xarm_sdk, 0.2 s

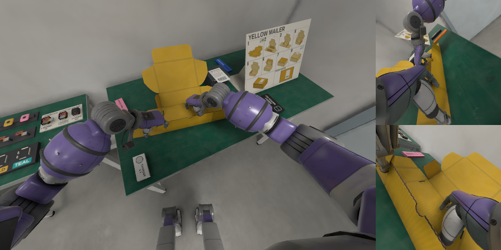R 528 -58 795, -1 0 -100, 80 60 -1, 49, tips 15 4 123, 14 93 123, 6 44 74, -10 40 66. L 415 108 846, 16 11 -98, -48 87 2, 52, tips 15 3 124, 17 -84 127, 6 -44 74, -10 -40 66. Base. Head -4 59. Camera 144 -4 1317, 52 -4 -86, -7 -100 0
right.set_servo_cartesian([528.3, -57.5, 795.3, -179.5, -0.1, 126.9])
right.set_gripper_position(435)
right.move_thumb(14.9, 4.4, 122.8)
right.move_index(14.4, 93.4, 122.9)
right.move_middle(6.5, 43.7, 73.8)
right.move_ring(-9.9, 40.2, 66.1)
left.set_servo_cartesian([414.7, 108.2, 845.7, 178.9, 10.8, -151.3])
left.set_gripper_position(456)
left.move_thumb(14.9, 2.5, 124.5)
left.move_index(16.9, -84.2, 126.7)
left.move_middle(6.1, -43.8, 74.3)
left.move_ring(-10.2, -40.5, 65.9)
base.move(0.0, 0.0, 0.0)
head.move(-4.0, 58.9)

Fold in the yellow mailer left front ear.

right.set_servo_cartesian([525.6, -58.0, 782.8, -177.1, -0.2, 127.0])
right.set_gripper_position(462)
right.move_thumb(13.0, 4.4, 122.8)
right.move_index(16.0, 98.9, 123.2)
right.move_middle(6.5, 44.0, 73.6)
left.set_servo_cartesian([412.8, 70.4, 833.1, 179.2, 11.0, -150.6])
left.set_gripper_position(521)
left.move_thumb(15.0, 2.2, 124.2)
left.move_index(13.8, -99.7, 125.0)
left.move_middle(6.1, -43.8, 74.8)
left.move_ring(-10.2, -40.5, 65.6)
base.move(0.1, 0.0, 0.0)
